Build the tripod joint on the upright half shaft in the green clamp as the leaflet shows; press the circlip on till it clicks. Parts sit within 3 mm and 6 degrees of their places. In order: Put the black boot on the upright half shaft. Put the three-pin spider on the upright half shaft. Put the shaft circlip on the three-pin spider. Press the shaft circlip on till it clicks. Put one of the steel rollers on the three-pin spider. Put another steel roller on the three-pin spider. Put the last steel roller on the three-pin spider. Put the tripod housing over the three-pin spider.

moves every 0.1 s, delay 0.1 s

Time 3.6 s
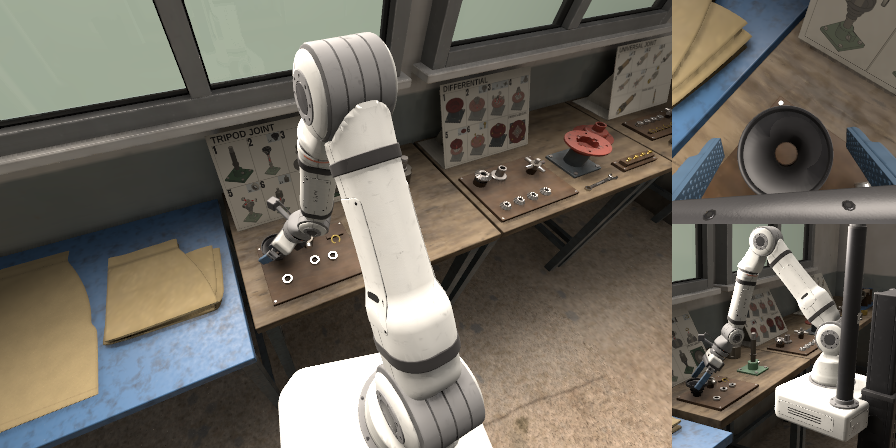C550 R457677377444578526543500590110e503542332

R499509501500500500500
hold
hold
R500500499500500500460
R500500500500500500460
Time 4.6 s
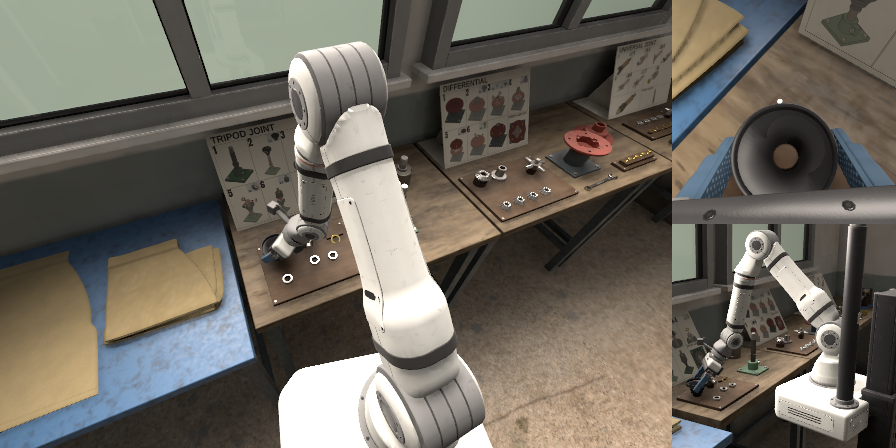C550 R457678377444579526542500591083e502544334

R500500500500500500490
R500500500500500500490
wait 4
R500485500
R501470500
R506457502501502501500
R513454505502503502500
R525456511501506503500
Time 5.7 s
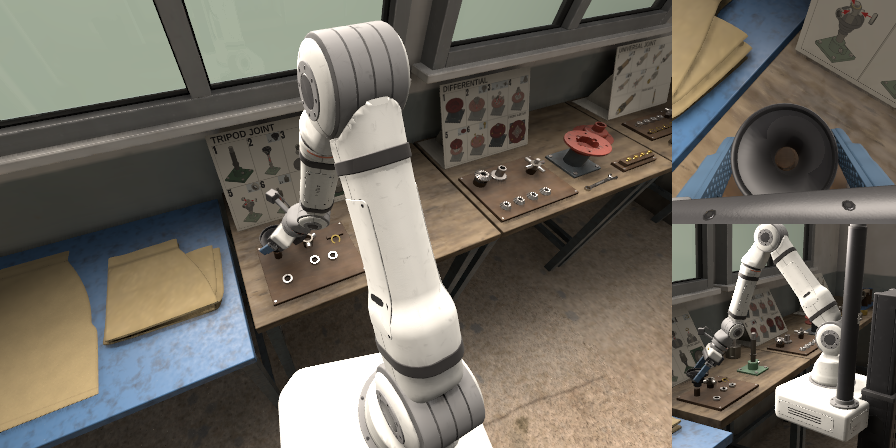C550 R460661378443577529545499589083e508534324

R538461514501509503500
R547468517500512502500
R550472518500513501500
R551476519500513500500
R552479520501513500500
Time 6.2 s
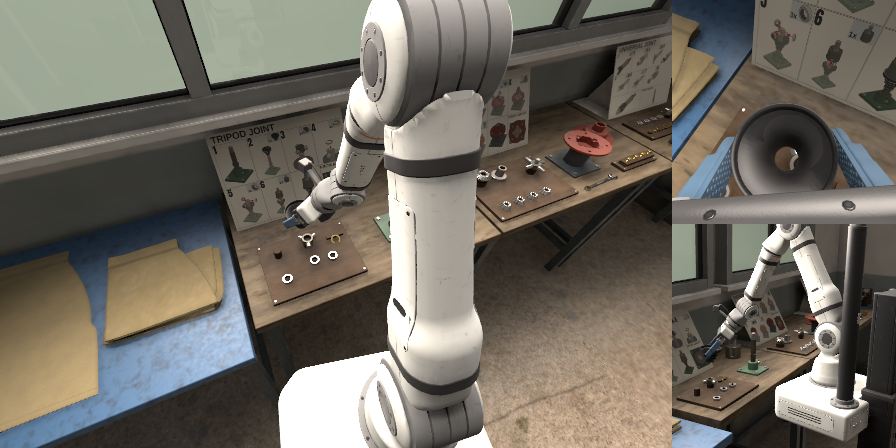C550 R482647386447576539561501580083e523525313

R553480520500513500500
R554481520500513500500
R554480520500513500500
R554481519500513499500
R554480520500513499500
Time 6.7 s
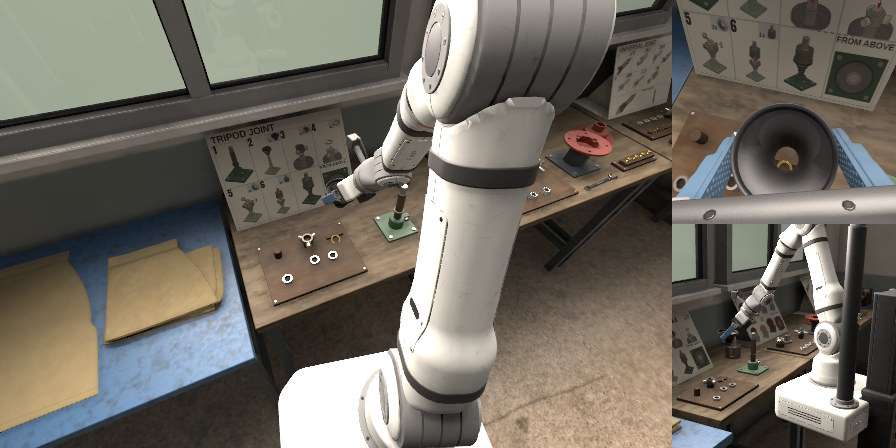C550 R509637395457575550577501564083e533522306

R554481520501513499500
R554481520502512499500
R555482520502512498500
R555486519501512498500
R554492518499512498500
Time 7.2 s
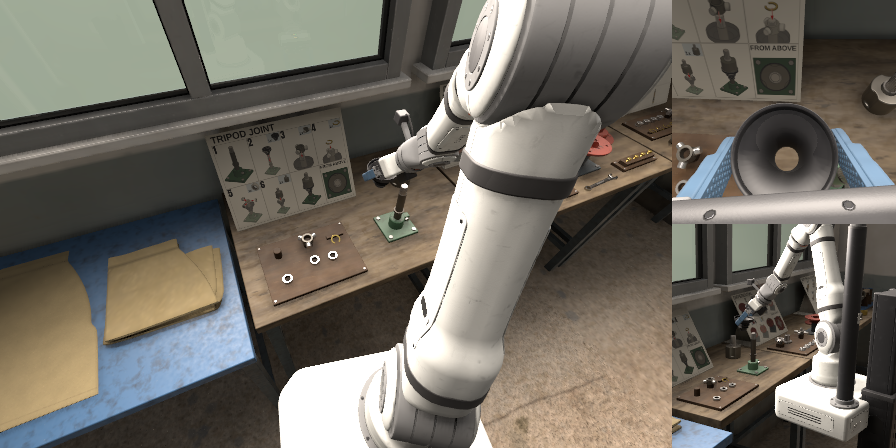C550 R537628405470575559589499546083e540521304

R542504514497509499500
R528514509495506499500
R513513504
hold
hold
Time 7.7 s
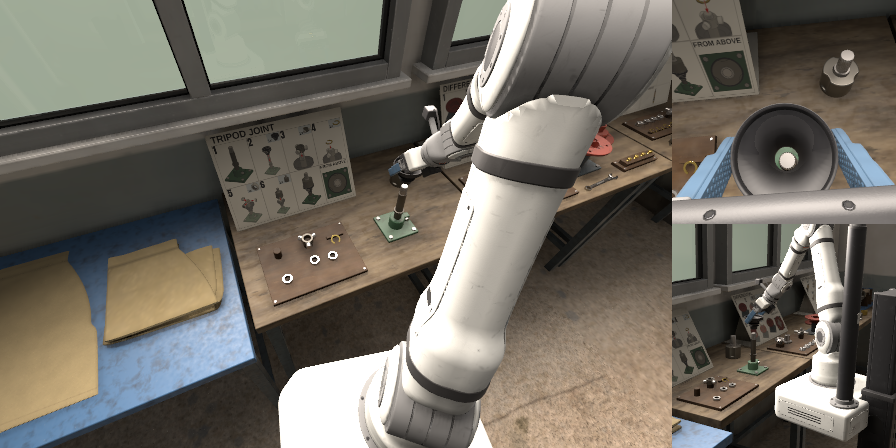C551 R550632409477578557592500538083e544523309

hold
hold
hold
R500500500
R500504500
R500511500499501501500
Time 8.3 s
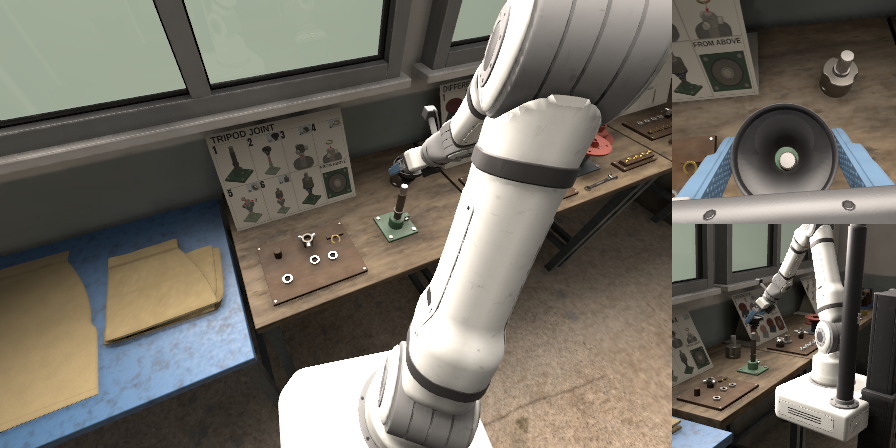C550 R550632409477578557592500538083e544524309

R500517500498501501500
R500519500
R500521500
R500526499
R500532499
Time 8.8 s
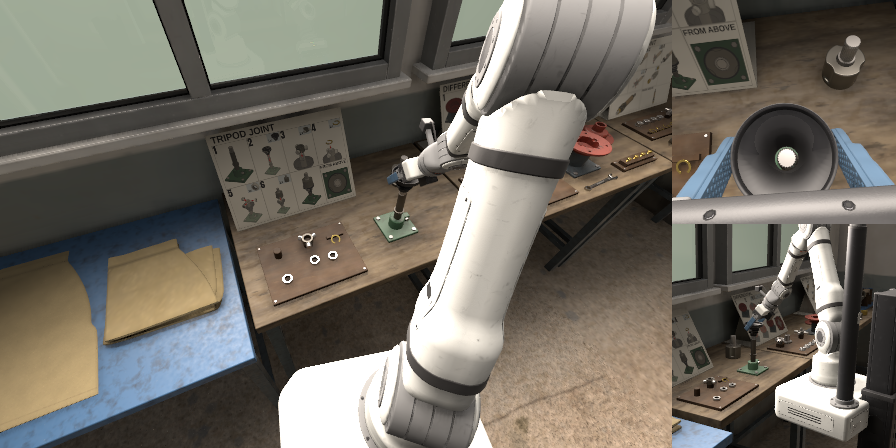C550 R550644409476579556593501537083e546527316

R500536500
R500535500
R500531499
R500524499
R500516499
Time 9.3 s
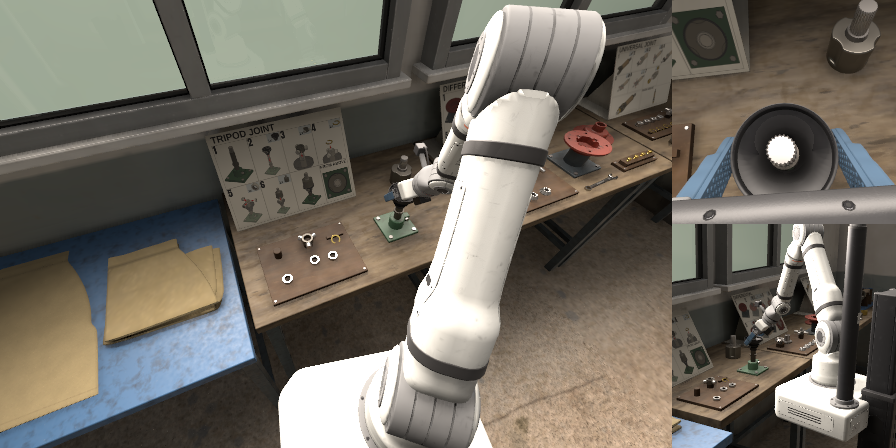C551 R550659409476579557593501537083e549534327

R500509499
hold
hold
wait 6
R499500499500499500527
hold
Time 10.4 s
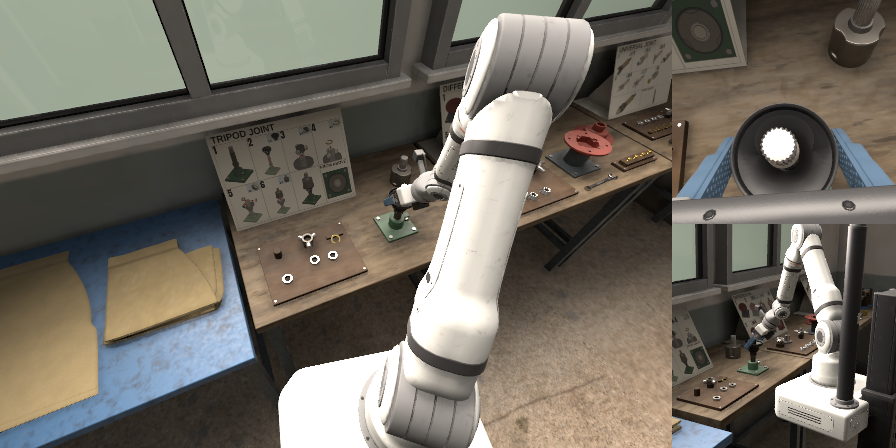C550 R550661409476579557593501538083e549536329

hold
hold
hold
hold
hold
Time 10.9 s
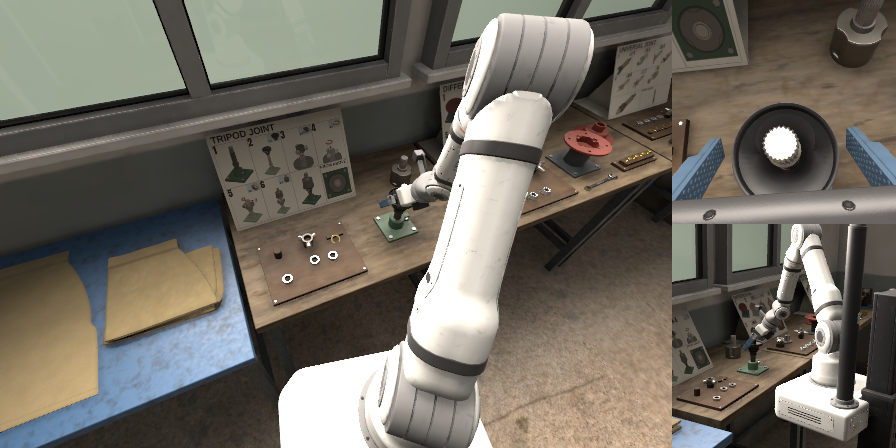C550 R550661409476579556592501538110e549536329

hold
R501486497
R503472495
R503461493
R502458492502501500460
R493454493506500500460
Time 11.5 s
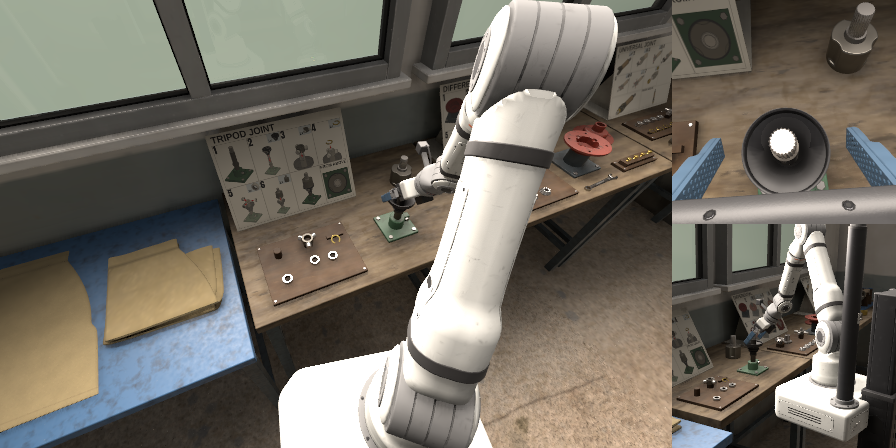C551 R551647407476579557593501538110e547528318

R481454491510499500460
R464470487510497501464
R451490484507495502500
R446509484502493503500
R446518484500492502500
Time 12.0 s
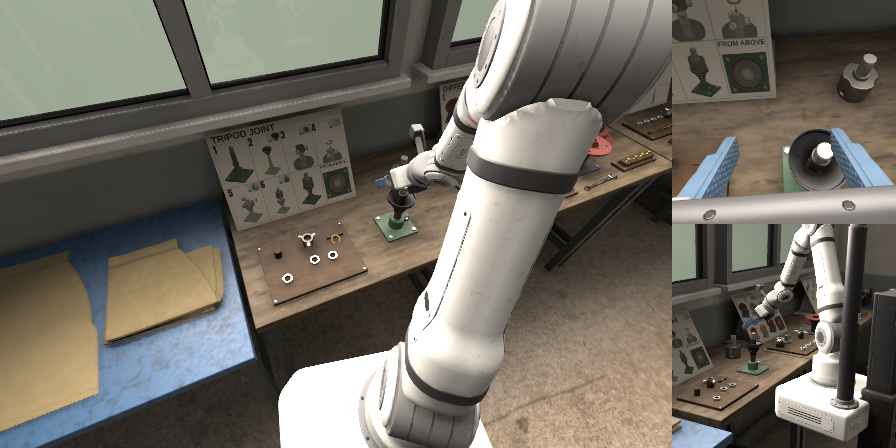C550 R535635401472570566591497542073e539522306

R447525484498492502500
R448528484497491501500
R449529484497491500500
R450530484497491499500
R451531484497490499500
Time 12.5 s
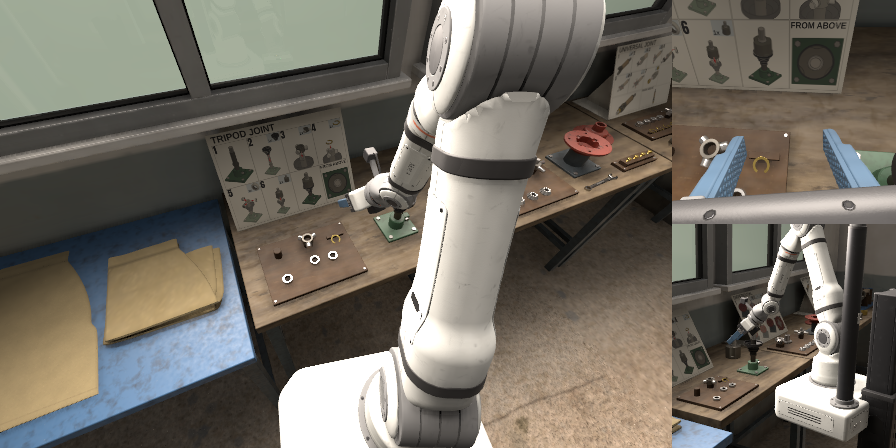C550 R506650393462573557583500556069e530525315

R452533484496490499500
R455536485496491498500
R459538487497492497500
R470536490497494497500
R482531494497497498500
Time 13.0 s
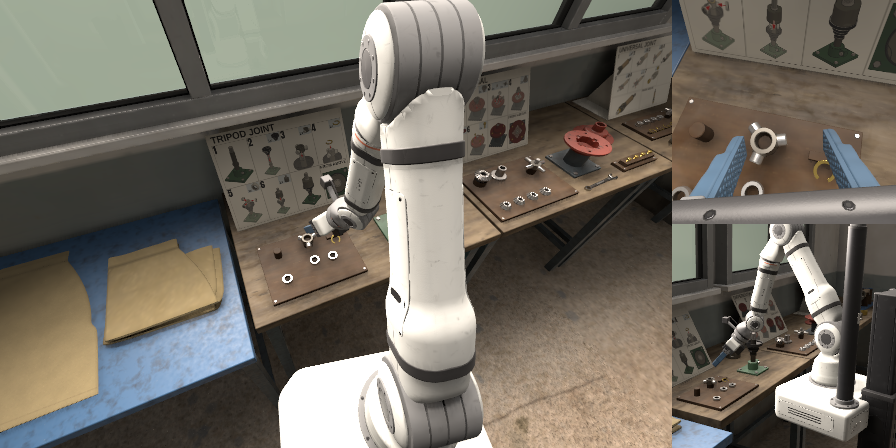C550 R485668386458577547574500567069e517535328

R493518497498499499500
R498507498
hold
hold
hold
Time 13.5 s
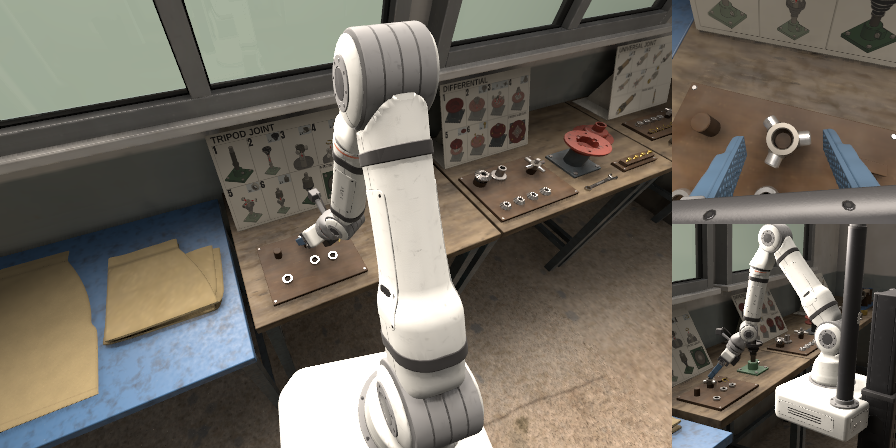C550 R483673385458579545574500568069e514538332

hold
R497510505
R495520510500499499500
R494526510
R496521506
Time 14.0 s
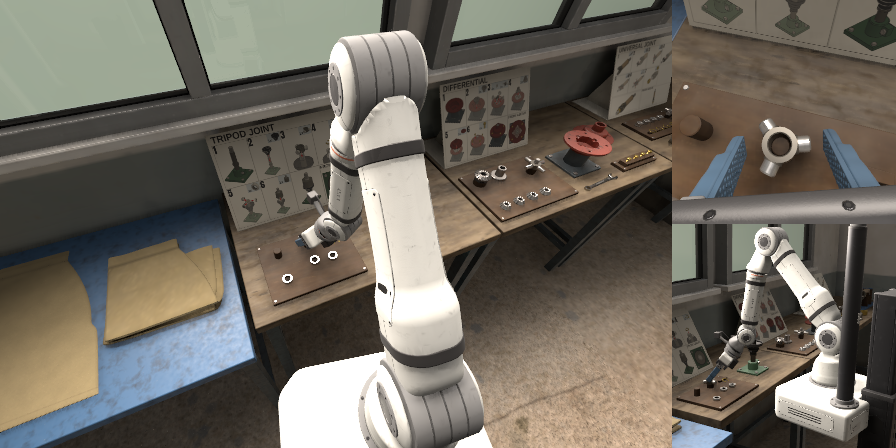C551 R481681388458579545573500568069e512543337

R499512502
hold
R500501500
R500500499501500500460
R500500499500500500460
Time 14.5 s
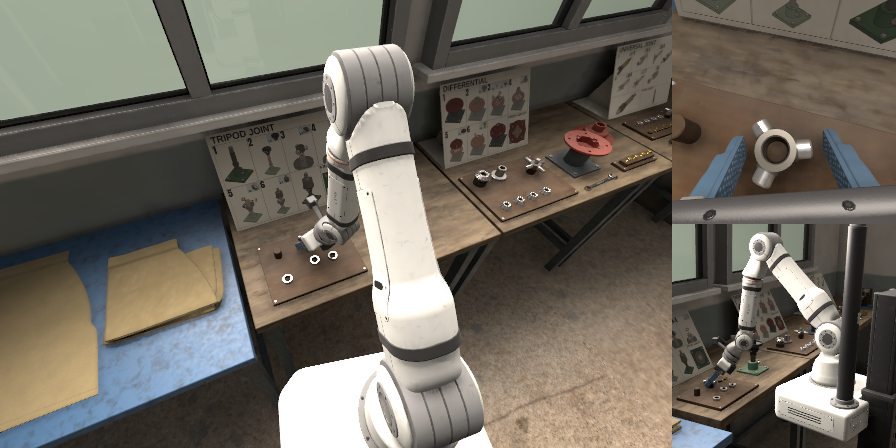C550 R481683388458579545573499568062e511546340

R500499500500500500460
R500499501500500500460
R500500500500500500460
R500500500500500500490
R500500500500500500490
R500500500500500500490
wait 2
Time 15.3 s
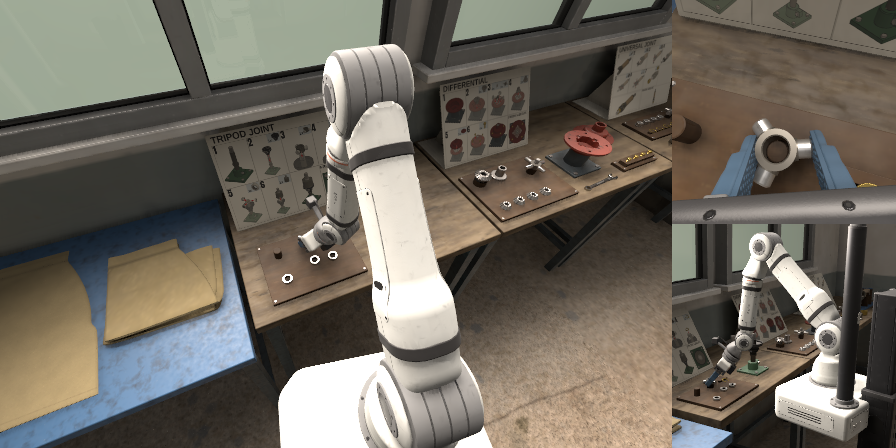C550 R481683389458579545573500568046e511546340

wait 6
R500489500501500501500
R502476501
R511463504502498504500
R521457507504497507500
R533458511504498508500
R540462513503499507500
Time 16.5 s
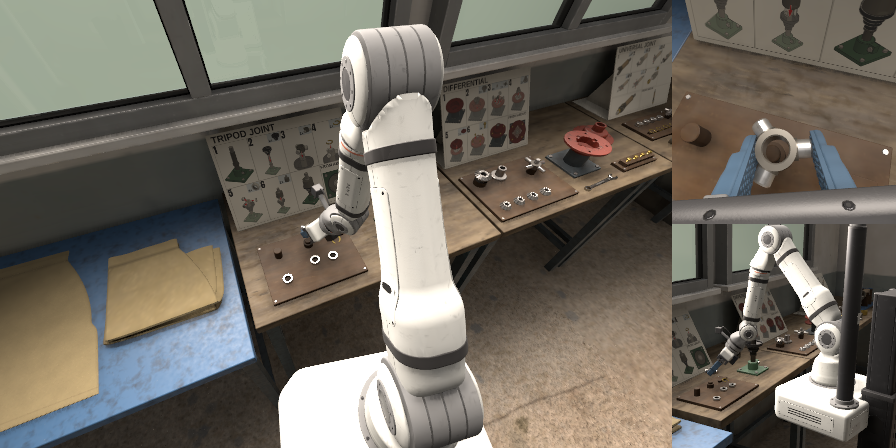C551 R488666391451573547571502570045e522536331

R545467514503500505500
R547470516503501504500
R549473516503501503500
R550475516502500501500
R550476515501498500500
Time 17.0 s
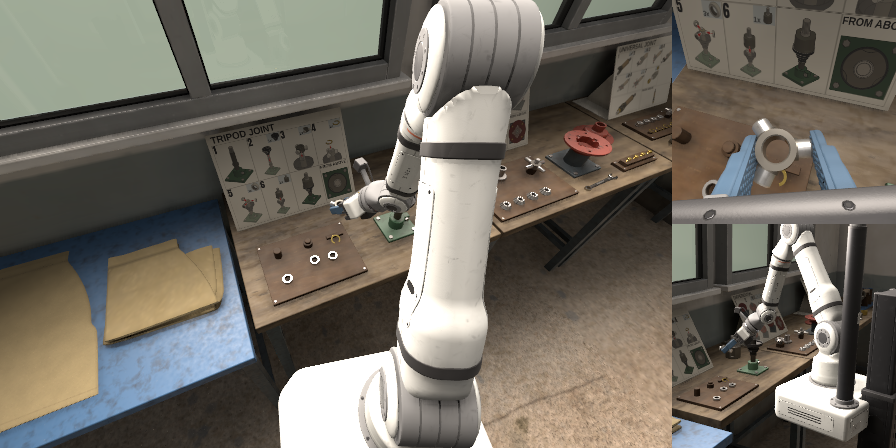C550 R512651398446568550571504570046e538530323

R550476516501496498500
R551476516501496497500
R552478516501497496500
R553482515500497494500
R551488514498496492500
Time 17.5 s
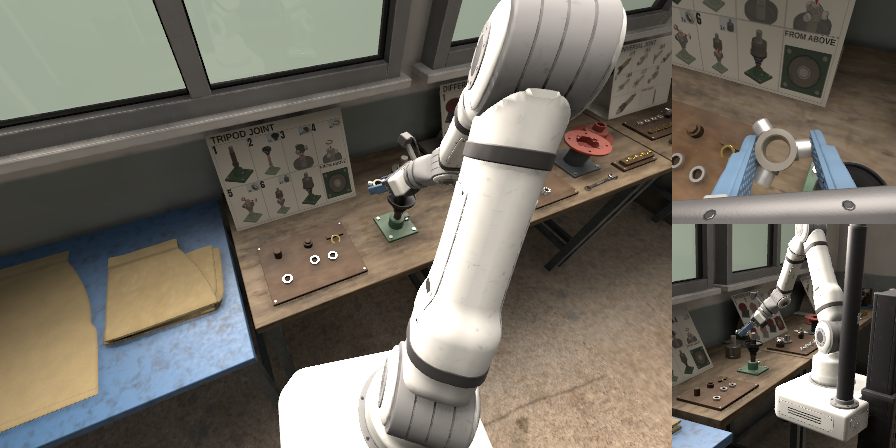C550 R536641405447570548567500574046e549529319

R540500511494494492500
R527512507492493493500
R513512503
R505505501
R500499499500500500500
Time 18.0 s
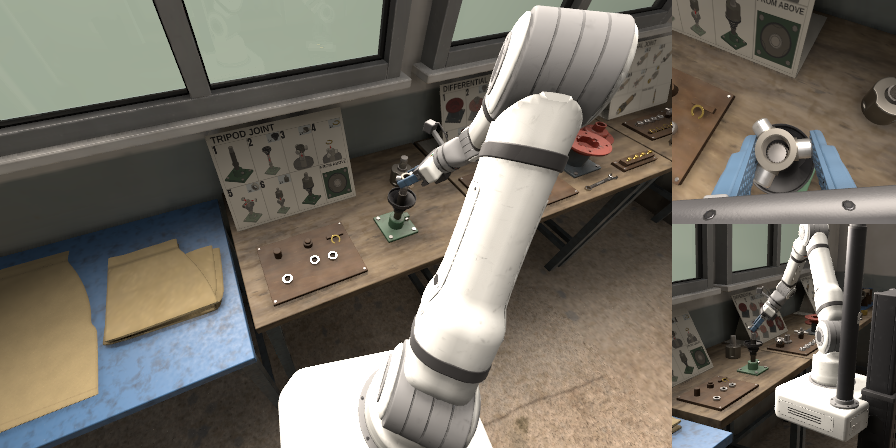C551 R551642409451579537560500580046e554533323

hold
hold
hold
hold
hold
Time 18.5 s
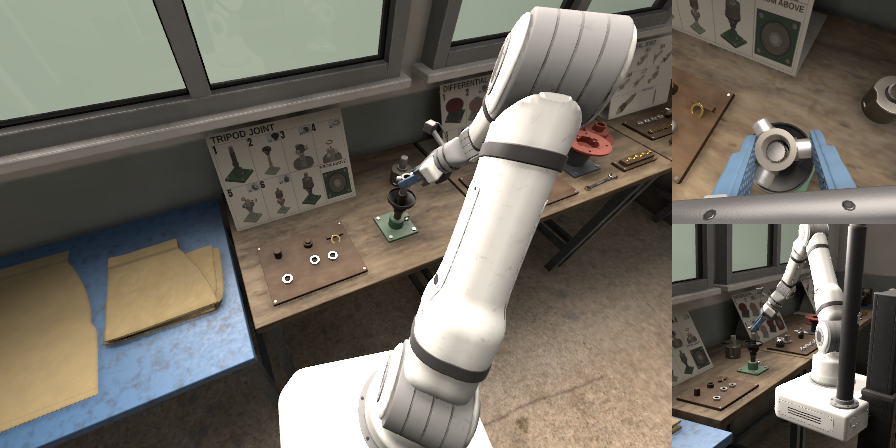C550 R551642409451579537560500580046e554533324

R499504499499500499500
R498509498498499499500
R498511499
R499511500
R500512500
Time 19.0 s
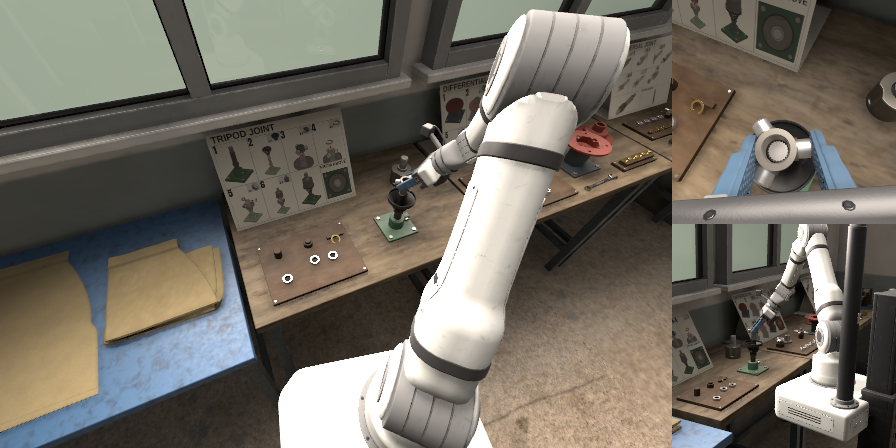C550 R551646409451580535559501580046e554535326

R500515499
R500515500
R500512499
R500506499
hold
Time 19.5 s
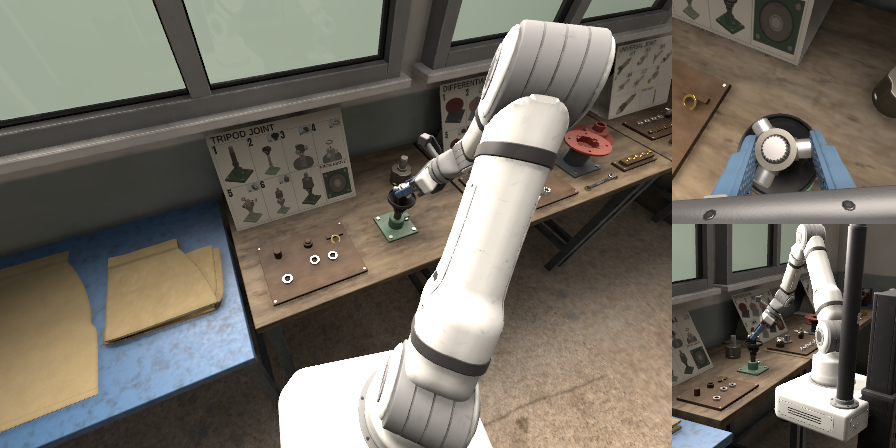C550 R551652409451579536560500580046e555537329

hold
R500502500499500500519
hold
hold
hold
hold
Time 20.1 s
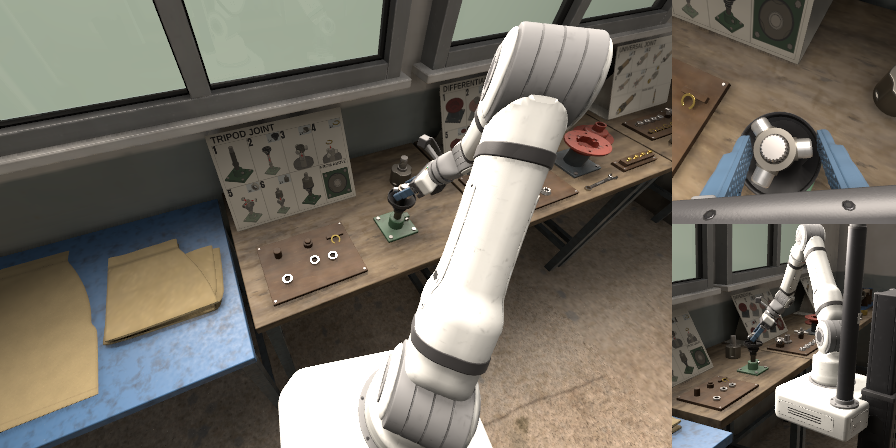C550 R550653409451580535560501580065e555538330

hold
hold
hold
R504487497
R507475494501499499472
R507470493503495493500
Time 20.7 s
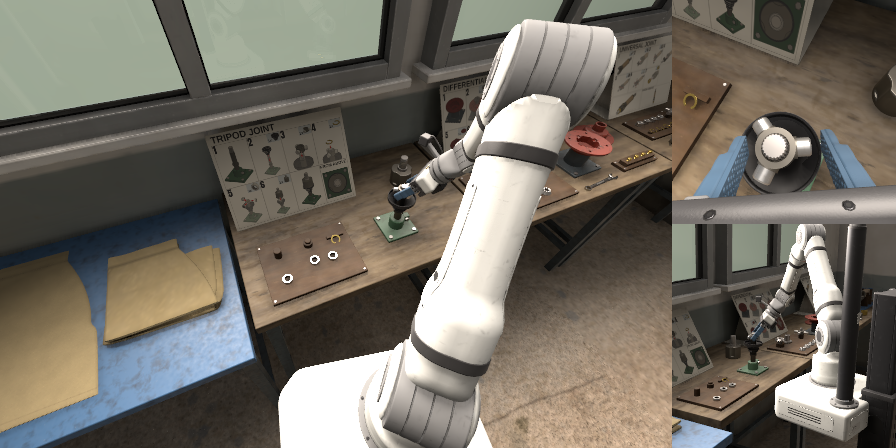C551 R552648408451580535559500581065e555535326

R503474493505489486500
R496483493507482480500
R491491492507478477500
R486498491506475476500
R482503491506474477500
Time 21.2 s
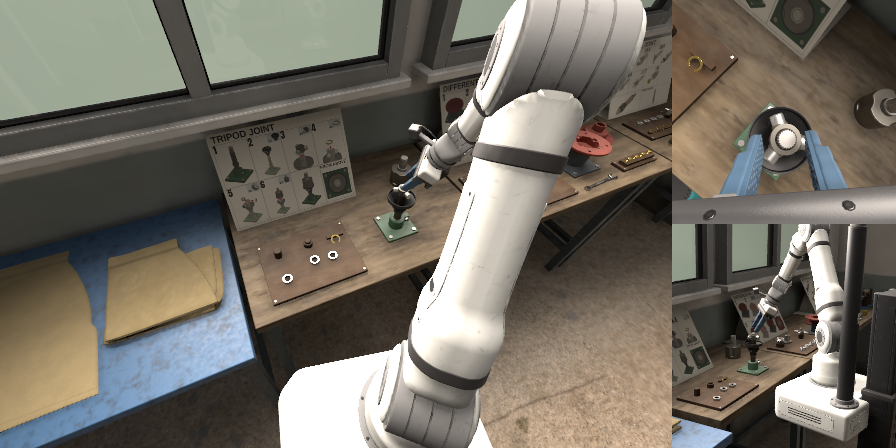C550 R550641404469590532528476593037e546528317

R478507491505473479500
R476510490504472480500
R473513490504471481500
R470515489504470482500
R469516489504470483500
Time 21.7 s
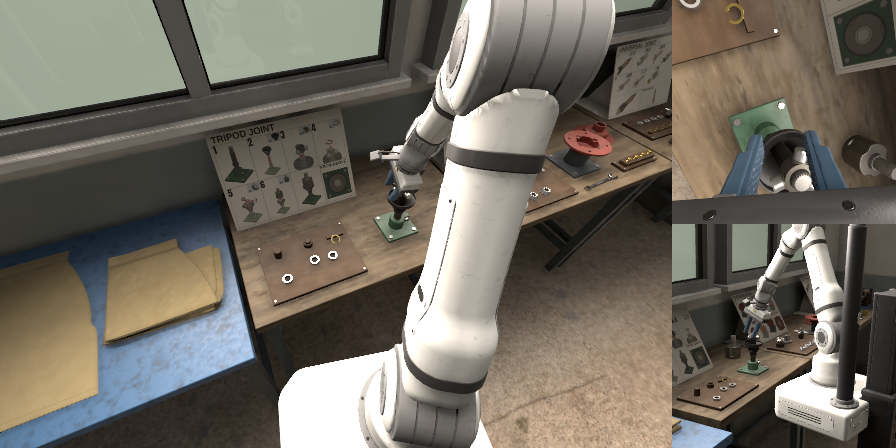C550 R537646399487595529471468590037e537526315

R468517489503469484500
R469519490503469485500
R470519490504468486500
R471519491505468487500
R472519491504468488500
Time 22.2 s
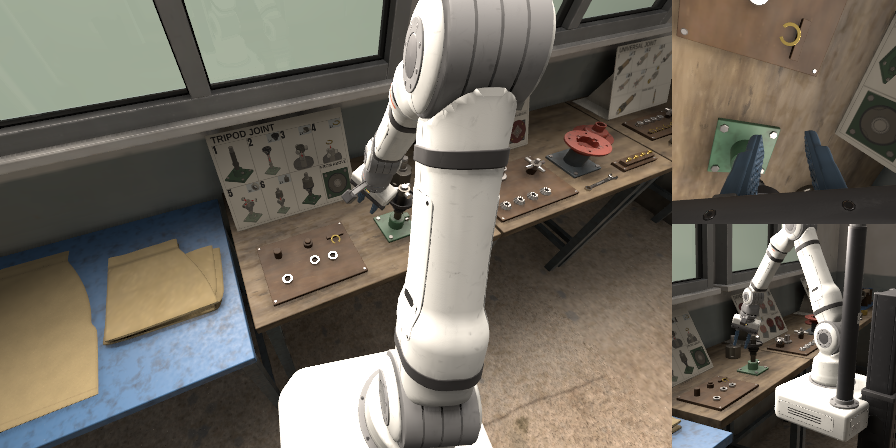C550 R521656394496595531421478557037e528527318

R474521492504468489500
R475522493505467489500
R476524493505467490500
R476526494504467492500
R479531493503467493500
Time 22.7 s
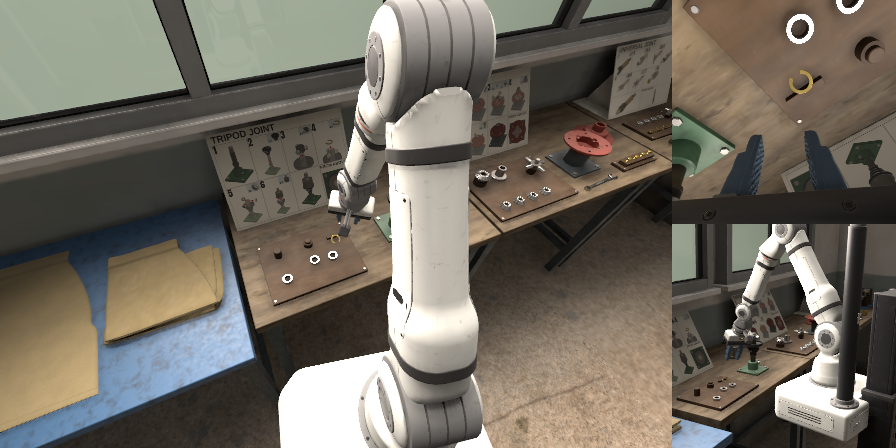C550 R508669391493593536400494497037e521532325

R481534494503467494500
R486533495502472496500
R491529496501479498500
R497518498500489499500
R499507499500496500500
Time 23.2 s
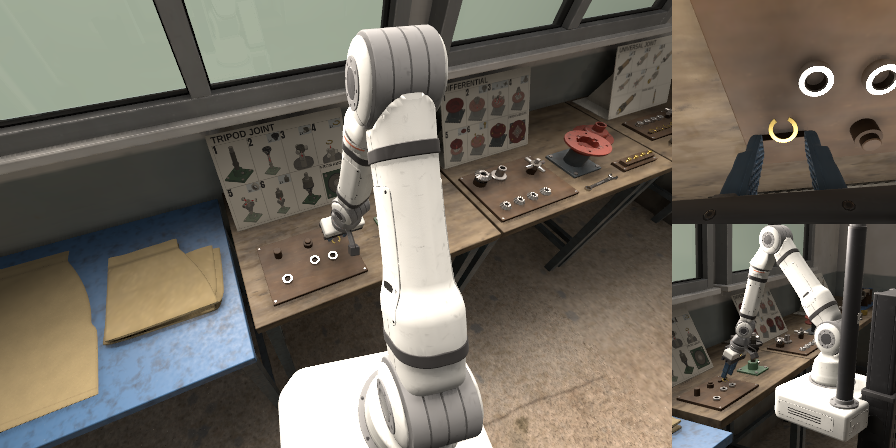C551 R502682389485593534408500461037e518541336

hold
hold
hold
R500504502499501499500
R500508504498501499500
R500510505
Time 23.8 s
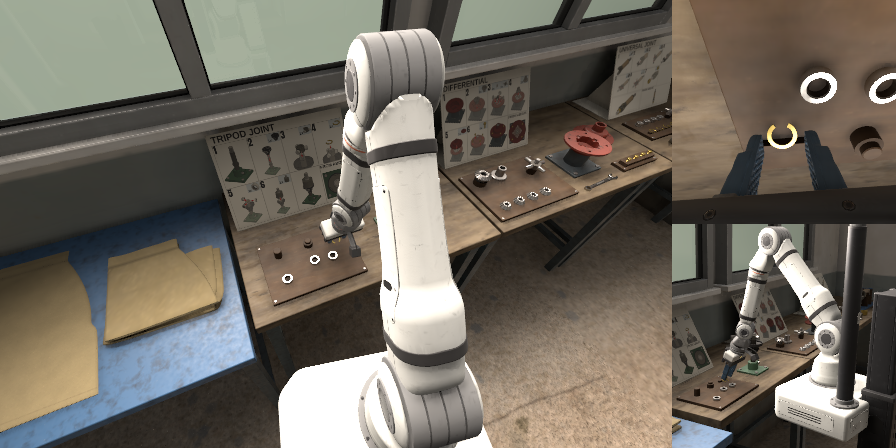C550 R502684390486593533408500461037e517542337

R500508504
R500504502
hold
hold
R500502500500500500464
